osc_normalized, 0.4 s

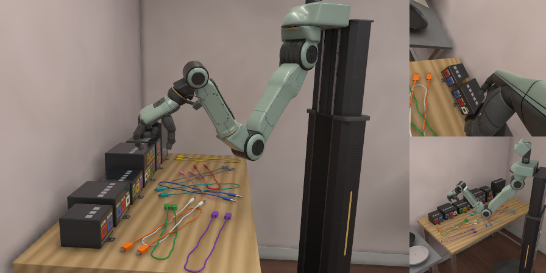R 661 101 267, -2 -29 -96, 100 -7 0, 46, tips 20 10 148, 20 98 146, 8 53 90, -13 49 80. Base. Camera 862 1182 525, -32 -93 -20, -95 32 1

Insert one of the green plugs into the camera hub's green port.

[-0.028, -0.026, -0.071, -0.051, -0.002, -0.006, 0.56, 0.016, 0.073, -0.101, 0.020, -0.082, -0.058, 0.000, 0.000, 0.000, 0.000, 0.000, 0.000, 0.000, 0.000, 0.000]
